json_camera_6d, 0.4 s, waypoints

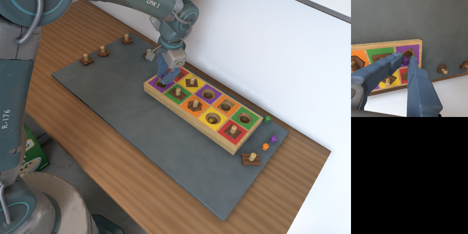R -41 -137 835, -20 47 86, -45 -82 35, 17. Base. Camera 659, 9 -62 -78
{"arm": {"position": [-0.041, -0.137, 0.835], "rotation": [-0.869, 0.323, -0.375, -0.454, -0.821, 0.346], "gripper": 0.017}, "base": [0.000, 0.000, 0.000]}

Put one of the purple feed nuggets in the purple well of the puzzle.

{"arm": {"position": [-0.050, -0.128, 0.867], "rotation": [-0.870, 0.327, -0.369, -0.456, -0.820, 0.347], "gripper": 0.017}, "base": [0.000, 0.000, 0.000]}
